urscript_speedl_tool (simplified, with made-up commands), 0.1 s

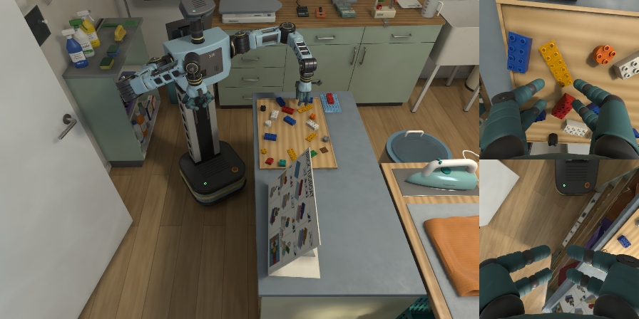R -204 891 1106, 0 100 0, 86 0 50, 19, tips 19 -18 109, 19 17 109, -19 17 109, -19 -17 109. L 311 1103 1412, -4 100 -1, 6 0 -100, 41, tips 18 28 131, 19 -29 131, -19 -28 131, -19 28 131. Base. Camera 2037, -2 75 67, 100 3 0

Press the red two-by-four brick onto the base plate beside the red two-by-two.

right: speedl(in_tool([0.000, 0.000, 0.000, 0.00, 0.00, 0.00]), a=5)
right: rq_move(212)
right: set_thumb([0.000, 0.000, 0.000])
right: set_index([0.000, 0.000, 0.000])
right: set_middle([0.000, 0.000, 0.000])
right: set_ring([0.000, 0.000, 0.000])
left: speedl(in_tool([-0.120, 0.073, 0.035, 0.00, 0.10, 1.12]), a=5)
left: rq_move(163)
left: set_thumb([0.000, 0.000, 0.000])
left: set_index([0.000, 0.000, 0.000])
left: set_middle([0.000, 0.000, 0.000])
left: set_ring([0.000, 0.000, 0.000])
set_base([0.000, 0.000, 0.00])
